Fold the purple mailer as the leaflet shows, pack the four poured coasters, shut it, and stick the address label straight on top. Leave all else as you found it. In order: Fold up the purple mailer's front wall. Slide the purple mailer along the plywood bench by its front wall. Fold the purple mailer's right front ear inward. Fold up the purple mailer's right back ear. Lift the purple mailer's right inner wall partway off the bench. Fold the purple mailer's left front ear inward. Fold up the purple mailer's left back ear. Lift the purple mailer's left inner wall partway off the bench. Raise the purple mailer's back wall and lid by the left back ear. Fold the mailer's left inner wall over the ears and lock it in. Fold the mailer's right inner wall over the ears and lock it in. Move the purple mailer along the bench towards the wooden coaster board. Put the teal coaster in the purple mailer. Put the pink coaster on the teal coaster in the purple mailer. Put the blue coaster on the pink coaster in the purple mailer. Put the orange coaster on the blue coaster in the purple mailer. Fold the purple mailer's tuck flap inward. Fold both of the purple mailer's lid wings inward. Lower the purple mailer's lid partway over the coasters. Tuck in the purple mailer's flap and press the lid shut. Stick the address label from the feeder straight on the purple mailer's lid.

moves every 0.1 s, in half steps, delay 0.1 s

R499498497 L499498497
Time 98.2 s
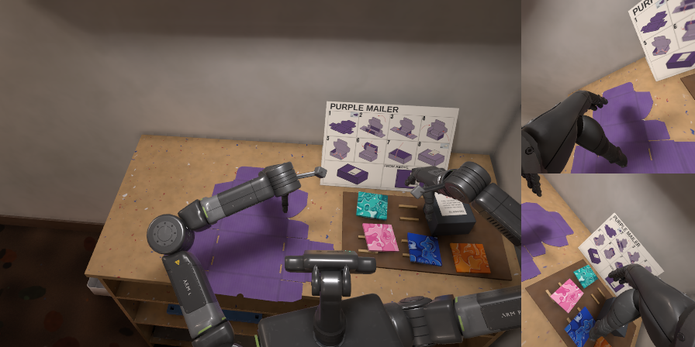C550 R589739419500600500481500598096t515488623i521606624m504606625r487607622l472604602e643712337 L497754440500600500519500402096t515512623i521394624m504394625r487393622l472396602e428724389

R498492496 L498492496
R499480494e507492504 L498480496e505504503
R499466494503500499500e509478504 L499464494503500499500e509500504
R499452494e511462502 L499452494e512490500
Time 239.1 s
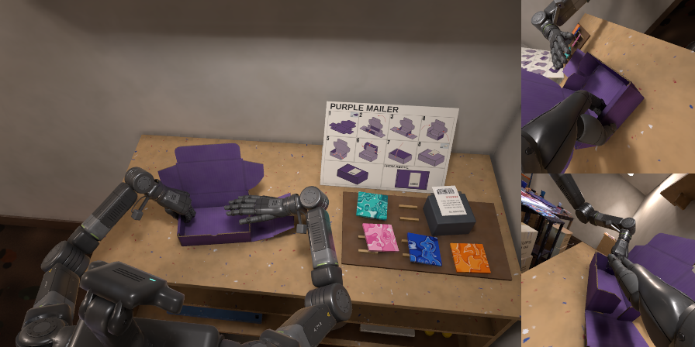C550 R476791436454589496413455520029t556604574i527644597m504653602r482645597l460623585e524772361 L415799452494599515402492520003t518459623i522440624m506443623r490457555l478458551e347763395

L497502493499516502500
L498502496499516502500
L498502496t502464478i499520492
hold
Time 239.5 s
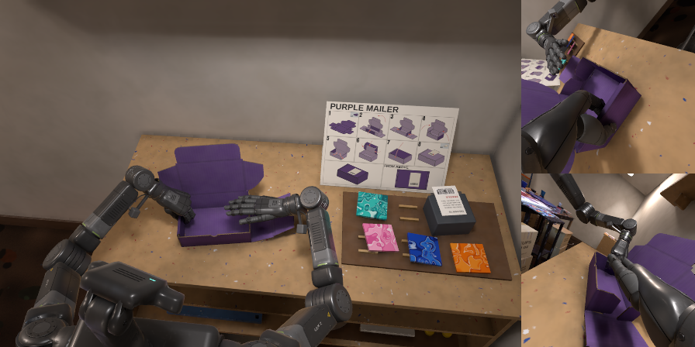C550 R476791436454589496413455520029t556604574i527644597m504653602r482645597l460623585e524772361 L415799452496599515405492530003t519459623i522439624m506443623r490457555l478458551e348762395

hold
hold
R500520519502494501500
R501540539501488503500
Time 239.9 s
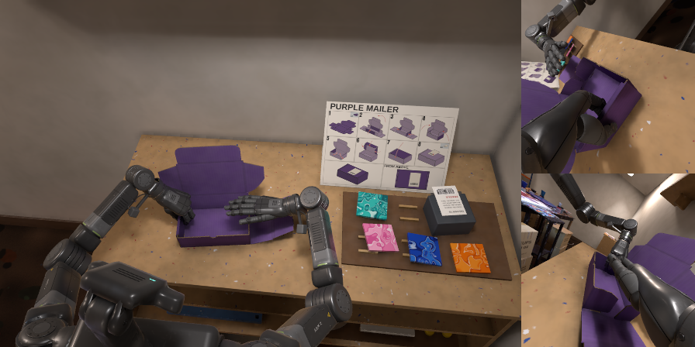C550 R476791436454589496413455520029t556604574i527644597m504653602r482645597l460623585e524772361 L415799451497599515405492531003t520459623i524439624m507444622r490457555l478458551e348762395

R501548546501486503500
R499544538502488501500
R499540521503492499500
R500534507
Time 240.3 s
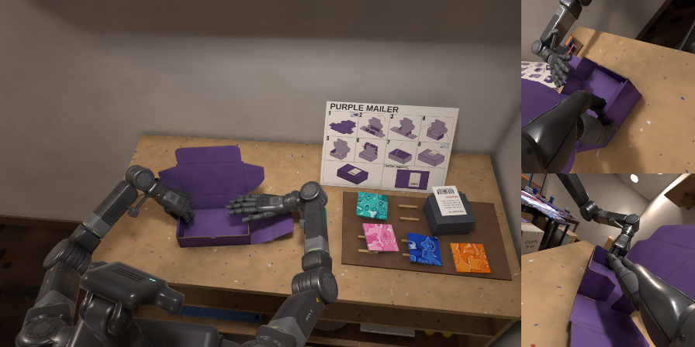C550 R476800444452588493412453512029t556604574i527644597m504653602r482645597l460623585e514766372 L415799451497599515405492531003t520459623i525439624m507444622r490457555l478458551e348762395

R502526501
R500518500
R500514500
R498512499
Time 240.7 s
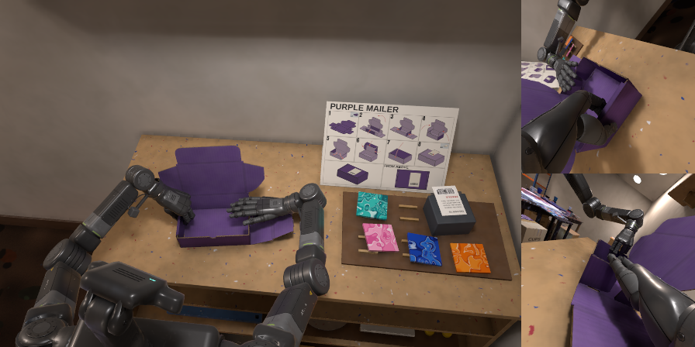C550 R476806445453588493412453511029t556604574i527644597m504653602r482645597l460623585e510763375 L415799451497599515405492531003t520459623i525439624m507444622r490457555l478458551e348762395

R498510499
Lt499464478i496521491m499512493
hold
hold
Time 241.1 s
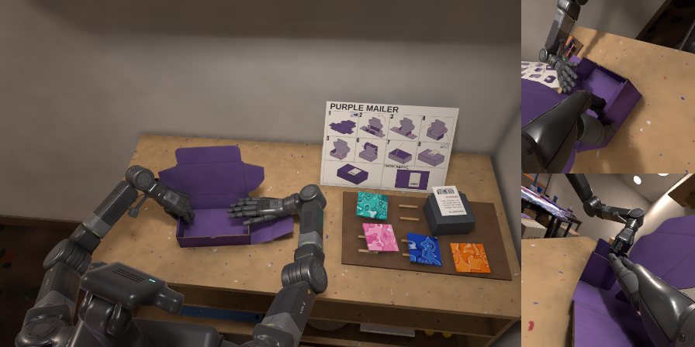C550 R476807445452588494412453510029t556604573i527644597m504653602r482645597l461624584e509763376 L415799451497599515405492531003t520459623i525439624m507444622r490457555l478458551e348762395

Rl499498502
Rt499499502 L498502496500500500500t498480491i497511496m498506497
Rl499498502 L498500492500496496500t499500500i499500500m499500500
Rl499498502 L499496490498492492500t500501500i500499500m500499500
L500492488498490492500t500501500i501498500m501498500
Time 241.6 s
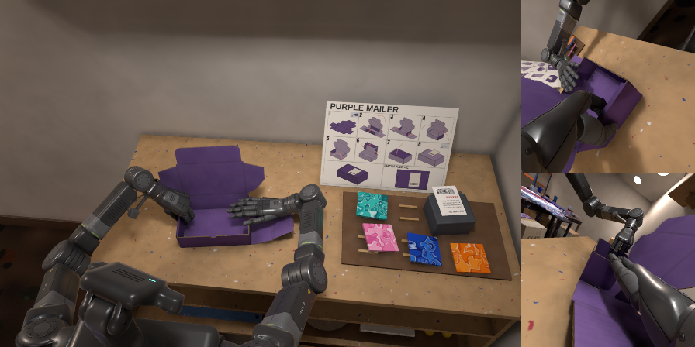C550 R476807446452588494412453510029t555604574i527644597m504653602r482645597l460623585e509763376 L415799451498599515404494529005t520461624i525438625m507443623r490457555l478458551e347763395

L500490493498488489500t500501499i501498500m501498500e482506491
Rl500498502 L499492497498484484500e478508486
L497496501498482482500t500499499
L496496502498480482500
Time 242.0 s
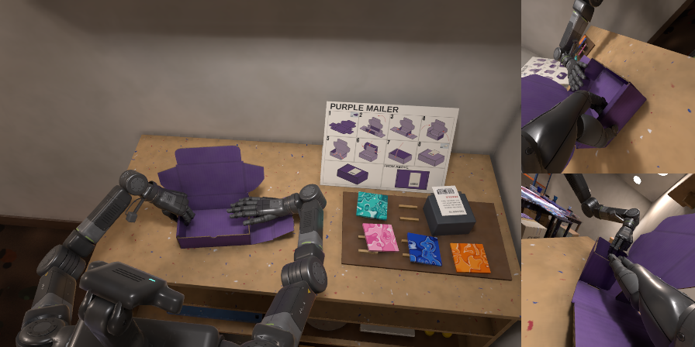C550 R476807446452588494412453510029t555604574i527644597m504653602r482645597l460622586e509763376 L415798450506599514402503520011t520464623i526435625m508440623r490457555l478458551e344765393

Rt501499502 L495496504498480482500t495504501i498501500m498496502r500503510l501503509
L495496504497480479500t495502500i498500500m498498501r500503511
L496498502498484484500t497496499i498502500m498502500r500501507l500501505
Rt501499501 L497502501498490492500t500489497i498505499m499506498r500499498l500499498
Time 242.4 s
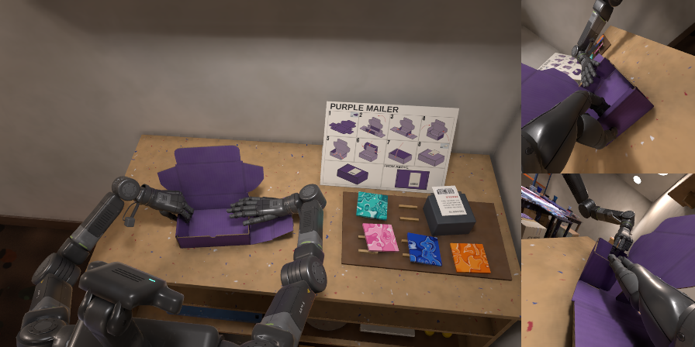C550 R476807446452588494412453510029t555604575i527644597m504653602r482645597l460622586e509762376 L415797451517598513402517506017t516467624i524434625m506436625r490460565l479461559e340768388

Rt502499501l500500501 L500506500t501485495i498508498m500509497r500500497l501500497
L501508498t501487496i499506498m500507497r500500497l501499498
Rl500498502 L501508498t500490497i500503499m500504498r500500497l501499498
Rt502499501l500498503 Lt500493498i500499500m500501499l500500498
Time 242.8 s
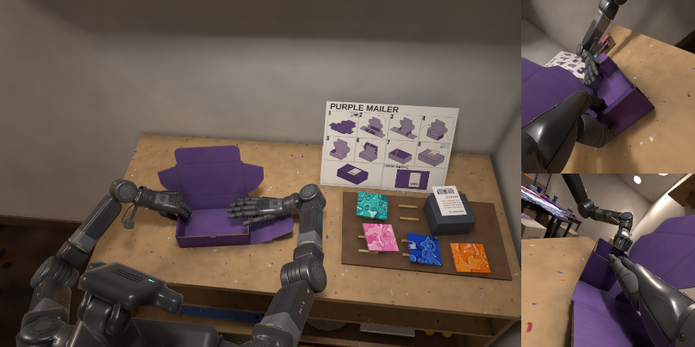C550 R476807446452588494412453510030t556604575i527644597m504653602r482645597l460623584e509762376 L414798451519597513402518503007t516462623i523440624m506441624r490459562l479460556e339770387

Lt500496499i500498501m500500501r500500497l500500498
Lt499498500i501497501m500499501l500500498
Rl500498502 Lt499499500r500499498l500499498
Rt500499500 L504506498500500500500t499500500i500499500l500499499
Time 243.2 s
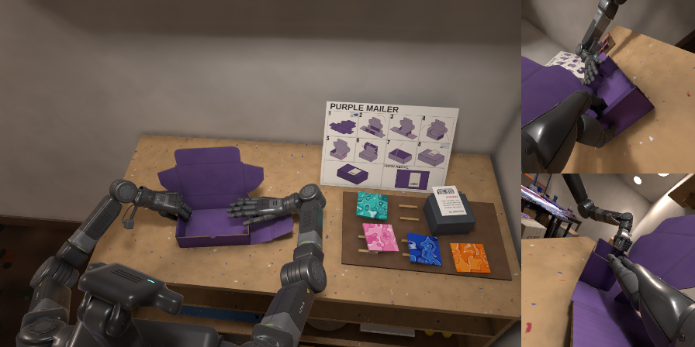C550 R476806446452588494412453510030t557603575i527644597m504653602r482645597l460624584e509762376 L414798451519597513402518503010t516463623i524437625m506439625r490459559l479460553e339770387

Rt500500499l500497503 Lt500501500i500499500m499500500r499500501l500500501
Lr499501502l500501502
Rt498501500l498499501 Lr500501503l500501503
Lt500498499i500501500m501501499r500500503
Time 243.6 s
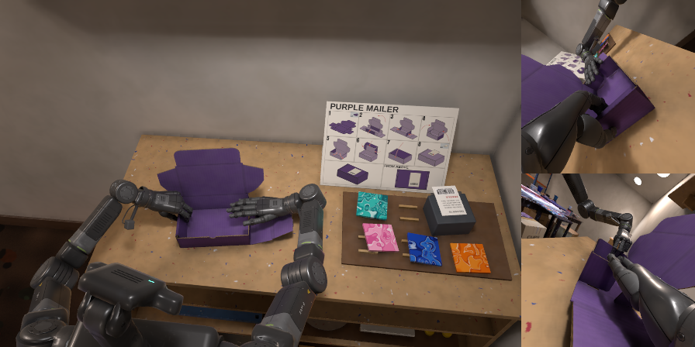C550 R476806446452588495412453509030t556603574i527644597m504653602r482645597l461622587e509762376 L415798451519597514402519503014t515465624i524436625m505437625r490459559l478460554e339770387

Lt500497499m501502499r500500502
Rt500500501l499499500 Lt500495499i500502500m500503499r500499500l501500499
Rt500500501 Lt501493499i499503500m500504499r500499498l501499498
Rt501500501l499498501 Lt501494499
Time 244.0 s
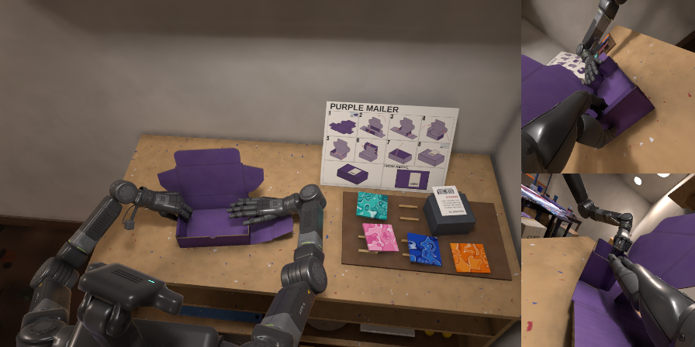C550 R476806446452588495412453509029t556604574i527644597m504653602r482645597l460623585e509762376 L415798451519597514402519503012t515464623i524437625m506438625r490458560l479460555e339770387

R500512496t501499500l499498500 Lt501496499i500501500r500499498l500499498
R502514494t502499500l499499500 Lt500498499m500501500r500500499
Rt500500501l499499499 Lt500499500i500499500l500501500
R500516493l498500498 L501504498m499500500r500501502l500501502
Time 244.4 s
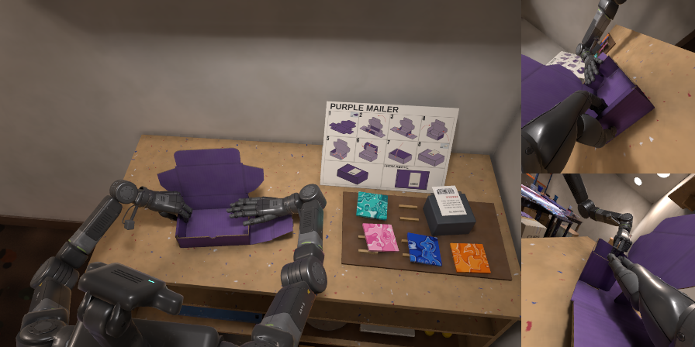C550 R476806446452588495412453509030t557604574i527644597m504653602r482645597l460623586e509762376 L415798451519597514402519503011t515465624i523438625m507439625r490457558l478459553e339770387

R501520491l498500498 Lt501500500i500499500r500501503
R501522491t501499500l498500498 Lr500501503l501500502
R501520491t500499501l498501497 Li500499500r500501503l501500502
Rt501499501l498500497 Lm501500500r500501503l501501502
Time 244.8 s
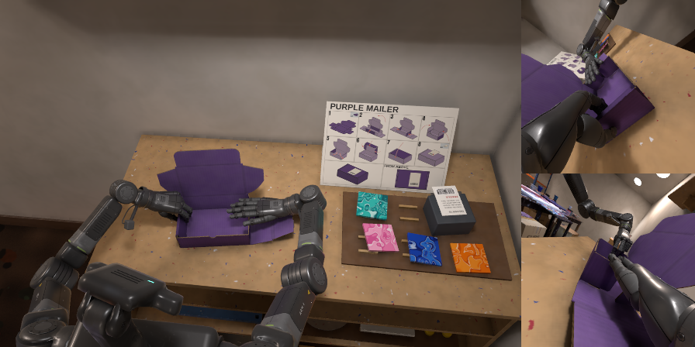C550 R476807445452587496413452509029t555605574i527644597m504653602r482645597l460625583e509763376 L415798451519597514402519503013t516465624i523436625m506438625r490459560l479460555e339770387

Rt500499502l498501497 Lt499500500r500500503l500501502
Rl499501497 Lr500500503
Rl500500498 Lt499501500l500500501
Rt504497503l501498501 Ll500500501
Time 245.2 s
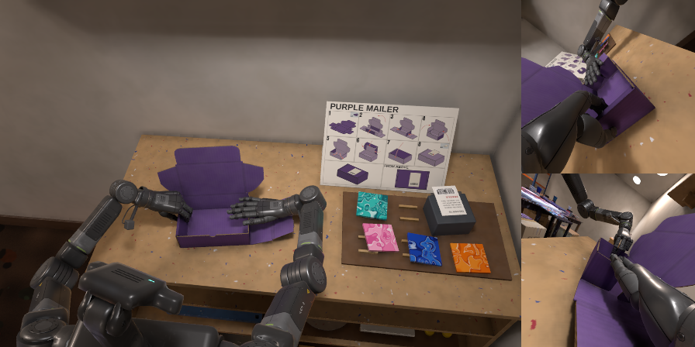C550 R476808445452587493413453511027t551606573i527644597m504653602r482645597l458627578e509763376 L415798451519597514402519503015t515466624i523435625m507436626r490460562l479461557e339770387

Rt504496504
Rt505496504l501499502 Lt500503500i500502500r500500502l500500502
R500510493497500498500t507495504l501499502 Lr500500503
R501512491t508495504l501499503
Li500502500m499502500r499500504
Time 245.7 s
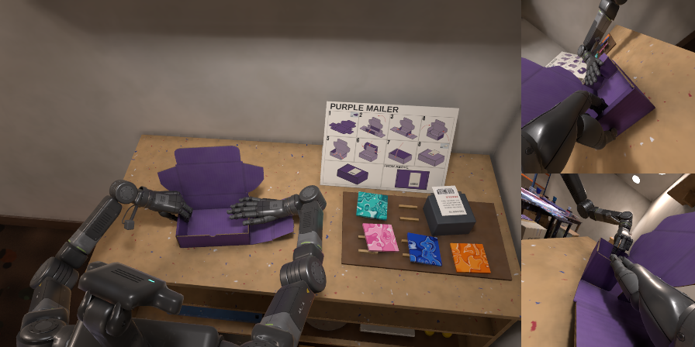C550 R476808445452587492413453512028t552606573i527644597m504653602r482645597l459625580e508762377 L415798451519597514402519503017t515468624i523436626m507436626r490460562l478461559e339770387

Rl501498503 Lr499500504
R501498498500500500500t505496503l501498504 L501498498500500500500i500502499m500502499r499500505
Rl500498504 Li500503499m500502499r500499505
Rl500498504
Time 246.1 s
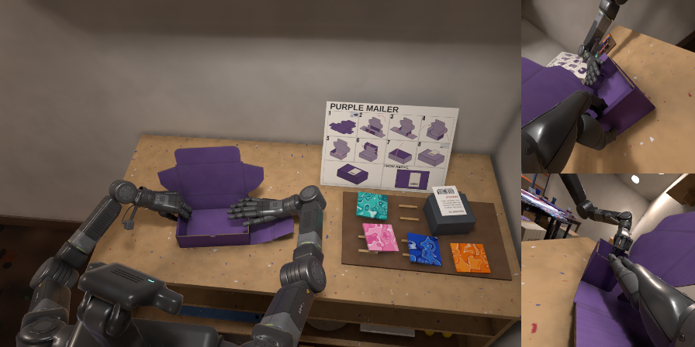C550 R476807445452587491413453512030t556603575i527644597m504653602r482645597l460625582e509762376 L415798451520597514402519503017t515469624i524437626m506437626r490461565l478461559e338770386

Rl500498503
R500506496t501499500l500496504 Lr500499502
Rl500496504 Lr500499501
Rt502499500l500497504
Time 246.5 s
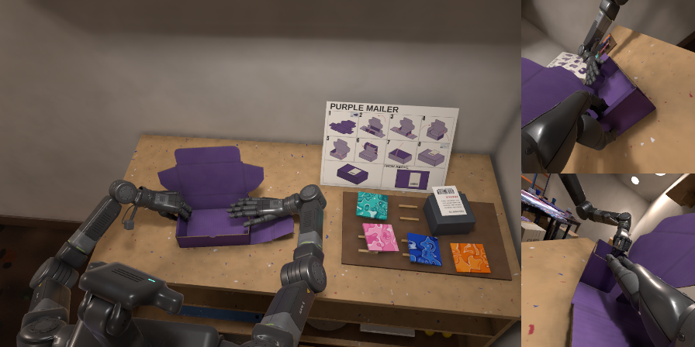C550 R476807445451587492413452512032t559602576i527644597m504653602r482645597l460623584e509762376 L415797451520597515402520503016t515469624i524438625m506438625r490460568l478461559e338770386

R501512491497500498500t497501500l500497504 Lm500502499
R504522483493500496500t496502500l500498503 Lr500500501
R503526481490500493500 Lr500499500
R502524482489500495500t501500500l499498503 Lr500500499
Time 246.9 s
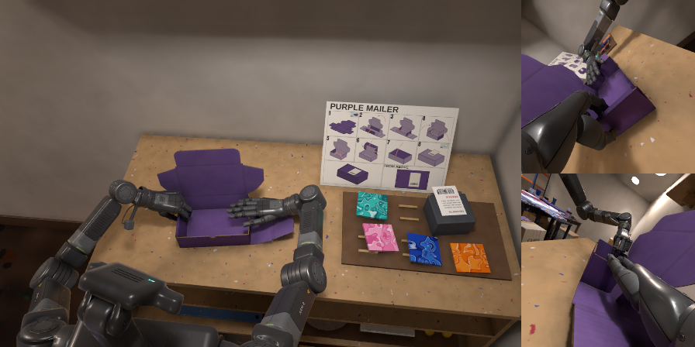C550 R476807444451587492413452511030t556603575i527644597m504653602r482645597l461623585e509763376 L415797451520597515402520503016t515469624i524438625m506438625r490459567l478461559e338770386

R501524487488500497500t501499501l499498503
Rt502499501
Rt502498501l498496505
Lm501501500
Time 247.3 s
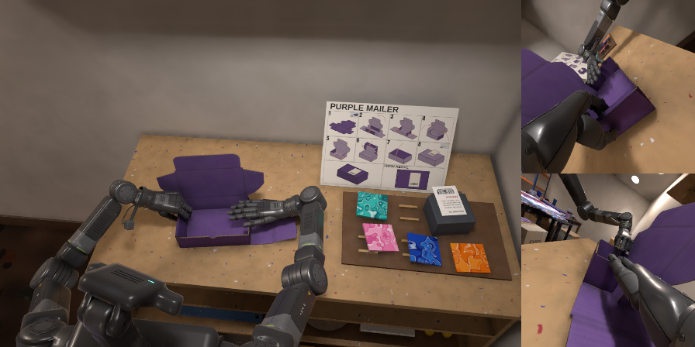C550 R476807443452587490413453512029t555604574i527644597m504653602r482645597l461626582e509763376 L415797451520597514402519503016t515469624i524438625m506438625r490459566l478461559e339770387

Rl497495506 Lr500501500
Rt504498502 Li500501500
Rt505497502l497493507 Lm500500499
Rt503498502
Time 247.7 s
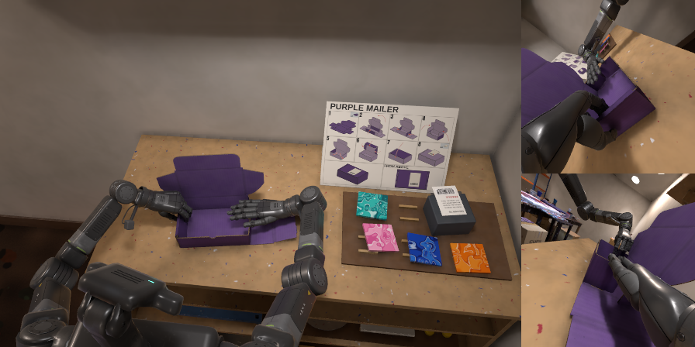C550 R476807443452587491413453512029t556604573i527644597m504653602r482645597l461626581e509763376 L415797451520597514402519503016t515469624i524438625m507438625r490460566l478461559e339770387

R500522493t500498502 Lm499500500
R500522496t500498503l498493506
R500520496t500498503
R500520496t503497503
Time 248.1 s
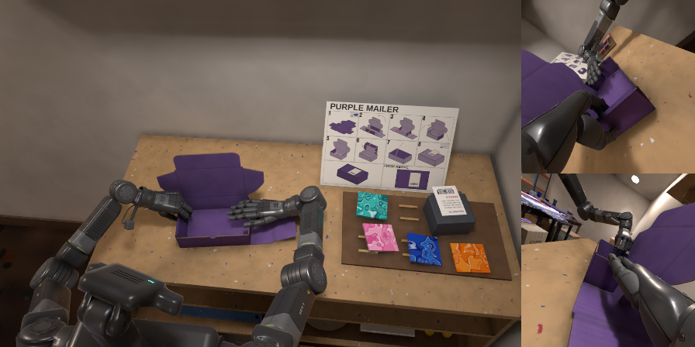C550 R476807443452587490413453512029t555604573i527644597m504653602r482645597l460622585e509762376 L415797451520597514402519503016t515469624i524438626m506437625r490460566l478461559e339770387

Rt502497503l498496504
Rt501498503
Rl498497503 Lm500501500
Rt500499503
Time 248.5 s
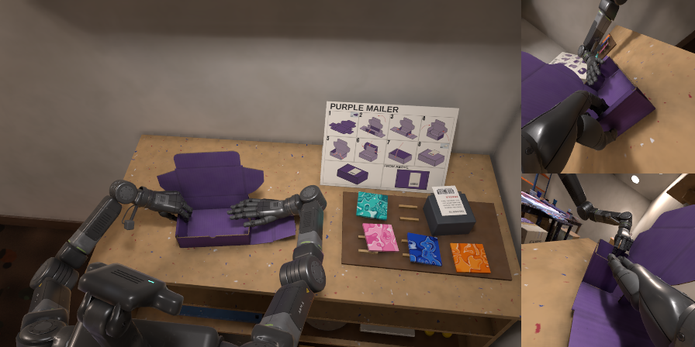C550 R476807444452587490413453512030t556603574i527644597m504653602r482645597l461620587e508762377 L415797451520597514402519503016t515469624i524438626m506437625r490460566l478461559e339770387

Rt498499503l498497503
Rt497499503l497498503 Lr500500499
Rt496500502 Li499502499
Rt498499502 Lr500499500
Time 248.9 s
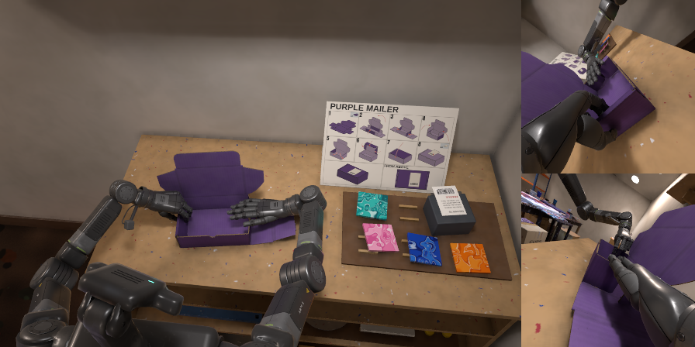C550 R476807444452587490413453512029t553604575i527644597m504653602r482645597l460622585e508762377 L415797451520597514402519503016t515469624i524438626m506438625r490460566l478461559e339770387

Rl498496505 Lt500498500i500501500
Rt500499501 Lt500496500i501500500r500500501
Rt500500501
Rt501500500 Lt500496500
